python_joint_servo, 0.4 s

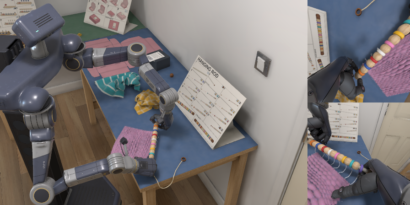R joints 78 31 -93 102 48 -51 18, 480 -120 786, 2 50 -87, 99 13 9, 30, tips 60 -13 115, 20 32 87, 5 33 87, -10 37 59, -15 24 69. L joints 10 88 -103 59 92 -95 39, 480 99 851, -71 31 -64, -68 -4 73, 9, tips 18 -30 106, 18 -63 108, 6 -45 65, -10 -43 57, -21 -41 52. Torso joints 524. Base. Camera 642 -1079 1953, -11 77 -63, 99 12 -2
right.servo_j([1.358, 0.532, -1.623, 1.780, 0.832, -0.888, 0.306])
right.gripper.move(0.030)
right.move_thumb(0.060, -0.013, 0.115)
right.move_index(0.020, 0.032, 0.087)
right.move_middle(0.005, 0.033, 0.087)
right.move_ring(-0.010, 0.037, 0.059)
right.move_little(-0.015, 0.024, 0.069)
left.servo_j([0.166, 1.534, -1.805, 1.029, 1.598, -1.662, 0.672])
left.gripper.move(0.009)
left.move_thumb(0.018, -0.030, 0.106)
left.move_index(0.018, -0.063, 0.108)
left.move_middle(0.006, -0.045, 0.065)
left.move_ring(-0.010, -0.043, 0.057)
left.move_little(-0.021, -0.041, 0.052)
torso.move(0.524)
base.move(0.000, 0.000, 0.000)

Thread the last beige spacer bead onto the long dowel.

right.servo_j([1.360, 0.530, -1.623, 1.782, 0.827, -0.889, 0.310])
right.gripper.move(0.031)
right.move_thumb(0.060, -0.013, 0.116)
right.move_middle(0.005, 0.033, 0.088)
right.move_ring(-0.012, 0.040, 0.057)
right.move_little(-0.013, 0.024, 0.068)
left.servo_j([0.154, 1.531, -1.803, 1.019, 1.597, -1.663, 0.674])
left.gripper.move(0.000)
left.move_thumb(0.018, -0.033, 0.105)
left.move_index(0.019, -0.057, 0.106)
left.move_middle(0.006, -0.044, 0.065)
left.move_little(-0.021, -0.040, 0.053)
